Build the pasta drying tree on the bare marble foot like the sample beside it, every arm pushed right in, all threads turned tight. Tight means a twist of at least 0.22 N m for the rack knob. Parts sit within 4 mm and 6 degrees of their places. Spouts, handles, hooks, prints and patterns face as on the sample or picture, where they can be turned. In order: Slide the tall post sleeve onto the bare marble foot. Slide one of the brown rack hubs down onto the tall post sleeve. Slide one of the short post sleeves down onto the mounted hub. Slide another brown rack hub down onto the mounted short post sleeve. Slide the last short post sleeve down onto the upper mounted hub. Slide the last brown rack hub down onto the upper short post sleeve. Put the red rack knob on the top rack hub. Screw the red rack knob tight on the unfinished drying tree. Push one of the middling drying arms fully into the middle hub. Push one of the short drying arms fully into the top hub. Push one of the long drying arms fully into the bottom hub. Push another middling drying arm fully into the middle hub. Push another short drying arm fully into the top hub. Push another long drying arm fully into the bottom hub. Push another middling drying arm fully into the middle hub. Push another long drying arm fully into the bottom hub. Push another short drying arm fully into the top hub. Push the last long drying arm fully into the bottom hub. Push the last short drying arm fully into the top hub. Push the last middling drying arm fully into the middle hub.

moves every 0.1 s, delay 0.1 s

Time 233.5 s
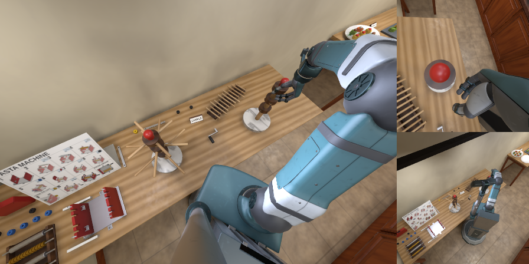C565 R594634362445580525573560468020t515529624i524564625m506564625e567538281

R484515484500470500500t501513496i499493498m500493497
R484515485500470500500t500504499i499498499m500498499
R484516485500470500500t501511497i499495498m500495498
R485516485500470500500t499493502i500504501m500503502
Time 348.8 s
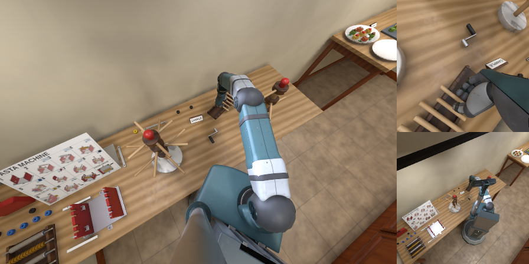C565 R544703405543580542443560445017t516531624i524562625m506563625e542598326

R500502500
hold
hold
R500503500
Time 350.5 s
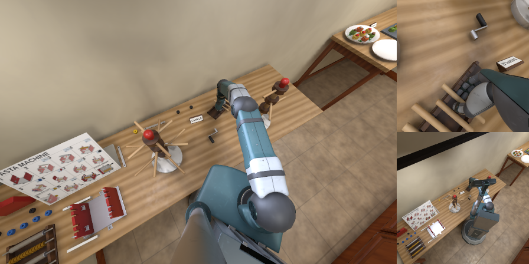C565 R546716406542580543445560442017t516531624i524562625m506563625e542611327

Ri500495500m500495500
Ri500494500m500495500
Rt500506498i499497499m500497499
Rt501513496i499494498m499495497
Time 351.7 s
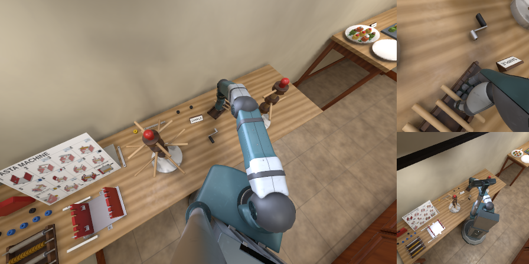C565 R546715406542580543444560443007t515535624i524557625m506558625e543610327

R516472489501519500500
R522472490500524500500t502515495m499493497
R526477494500527500500t502516494i498492497m499492496
R529480498500529500500t502518494i498491497m499491497
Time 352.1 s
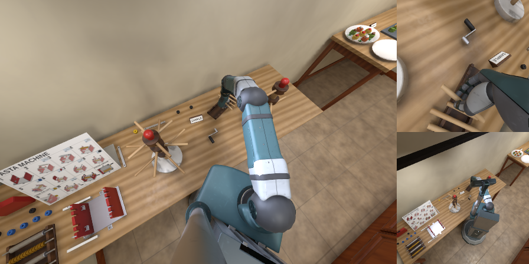C565 R552704402551579533432561459007t515535624i524557625m506558625e546596326

R530481500499529500500t502515495i498492497m500492497
R530481501499529500500t502512496i499493498m500494498
R530481500499529500500m500494497
R530480499500529500500
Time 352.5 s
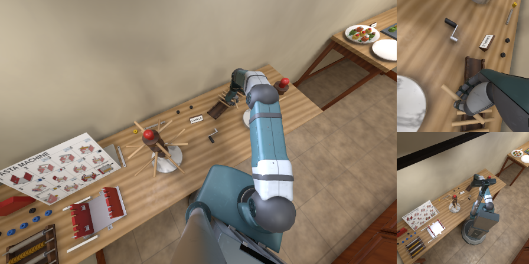C565 R566696400560580507421560492007t516536624i524557625m506557625e553593325

R529480498500528500500
R529479497500528500500
R529479497500529500500
R529481498500528500500
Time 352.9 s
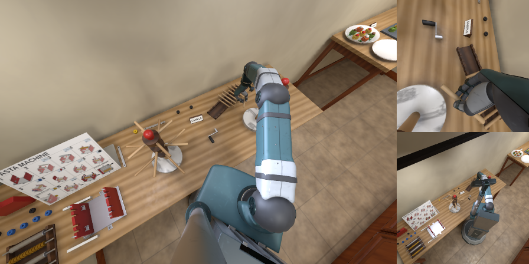C565 R579687398557580481425560527007t516535624i524557626m507557625e560591324

R528483499500526500500
R521487500499520500500
R513493500499512500500
R506497500500505500500
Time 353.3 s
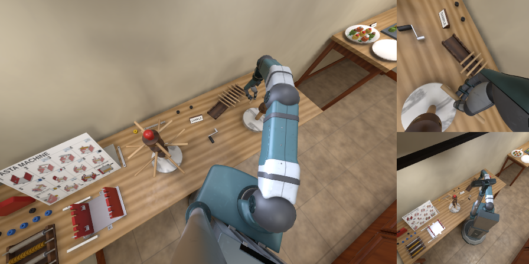C565 R589679397545580460440560553007t516535624i524557626m507557625e567592323

hold
hold
hold
B500500501
B501500508
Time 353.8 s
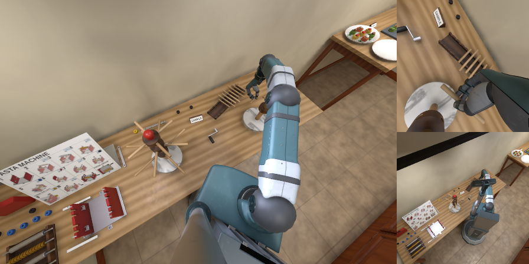C565 R591679397543580458443560556007t516535624i524557626m507557625e568592323

B504500522
R499500501 B506500539
B508500552
R498500500 B510501561
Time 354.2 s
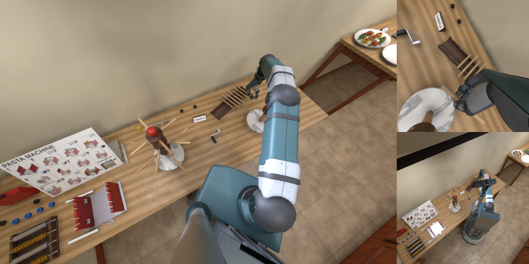C565 R591679397543580458442560556007t516535624i524557626m507557625e568593323

B511501567
R499500500 B511501569
B510501566
B510501560
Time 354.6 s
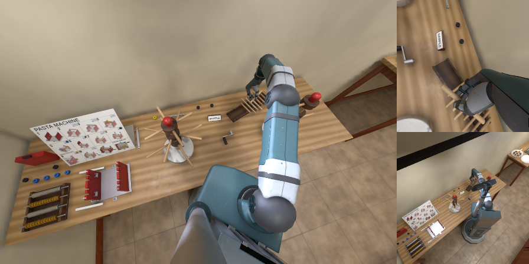C565 R590679397543580458442560555007t516535624i524557626m507557625e568592323

B508500551
B506500539
R501500500 B504500524
R502499499
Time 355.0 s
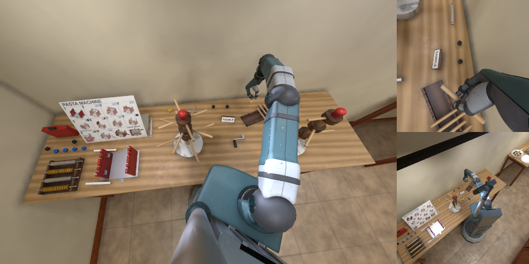C565 R590679397543580458442560555007t516535624i524557626m507557625e567593323

R503500499
hold
hold
hold
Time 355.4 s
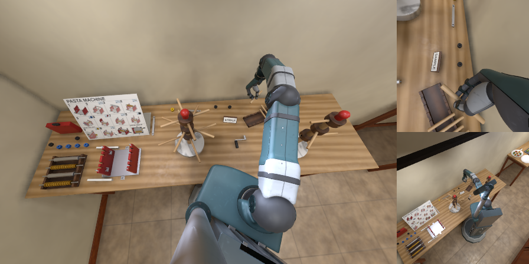C565 R591679397543580458442560555007t516535624i524557626m507557625e568592323

R507500497500506500500
R515499494500513500500
R524498491499521500500
R531498488499527500500
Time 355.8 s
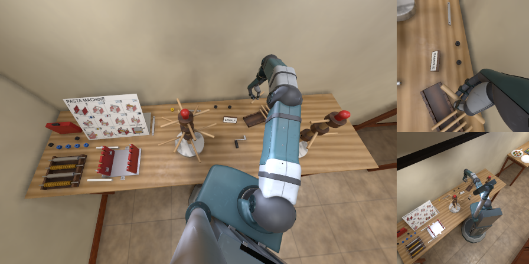C565 R594679395539580454448560561007t516535624i524557626m507557625e570592322

R533498486499530500500
R533497486499531500500
R532496486499531500500
R531496487499531500500
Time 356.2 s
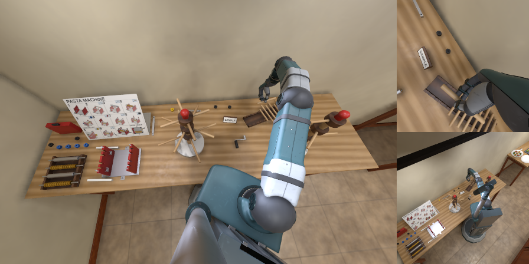C565 R607677389515579441479561576007t516535624i524557626m507557625e578592319

R529495487500530499500
R528495487500530499500
R528495487499531499500
R528495488499531500500
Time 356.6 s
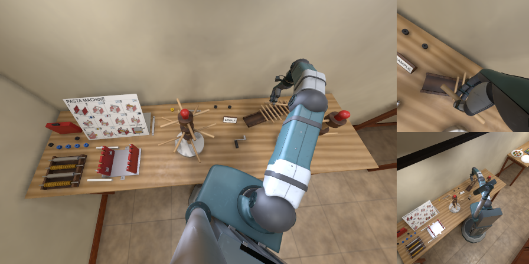C565 R620675382483579440521562576007t516535624i524557626m507557625e588590315

R527494489500531499500
R526494489500530499500
R525493488500530499500
R525493489500531499500
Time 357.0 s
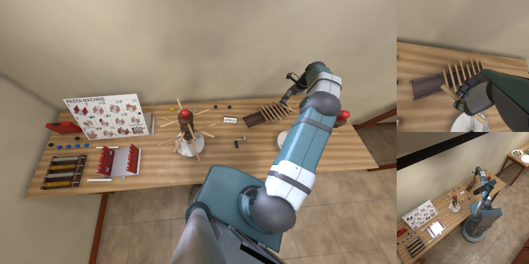C565 R631673377458578454553562558007t516535624i524557626m507557625e594588310

R525493490500531499500
R525493490500531499500
R525492490500531499500
R525492491500531499500
